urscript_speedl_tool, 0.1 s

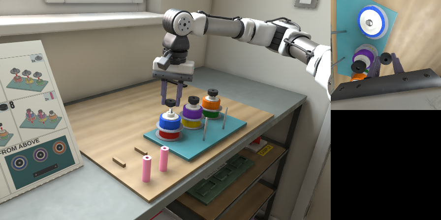R 39 317 764, 0 100 0, -99 0 14, 31. Base. Camera 404, 3 41 91, 100 -7 0

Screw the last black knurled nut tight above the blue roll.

speedl(in_tool([0.086, 0.016, -0.063, 0.00, 0.00, -2.12]), a=5)
rq_move(206)
set_base([0.000, 0.000, 0.00])
